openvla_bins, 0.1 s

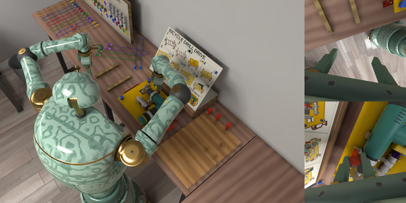R 42 -81 1510, 0 55 83, -23 81 -54, 25. L -352 -188 1486, 1 56 83, 13 82 -56, 81. Base. Camera 1349, 0 -56 -83

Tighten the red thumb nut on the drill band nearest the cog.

128 128 128 128 129 130 38 128 128 128 128 128 128 187 128 128 128
